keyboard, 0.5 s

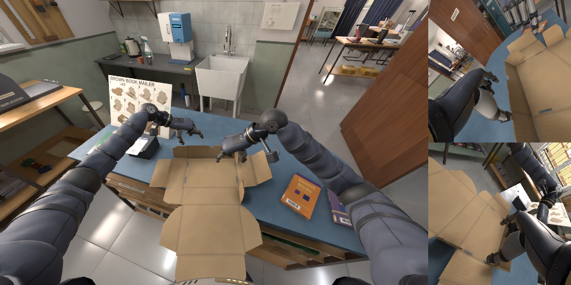R 63 442 334, 0 99 14, -100 1 -1, 57, tips 15 -2 125, 15 96 125, 6 43 74, -10 40 66, -21 39 59. L -105 481 486, 26 97 4, -95 26 -15, 57, tips 15 2 124, 15 -96 125, 6 -44 74, -9 -41 66, -21 -39 59. Base. Head 0 46. Camera 589, 0 72 70, 100 0 0

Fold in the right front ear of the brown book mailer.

R> a28 f87 s8 x1 L> a22 f11 w23 k1 q1 l1 x1
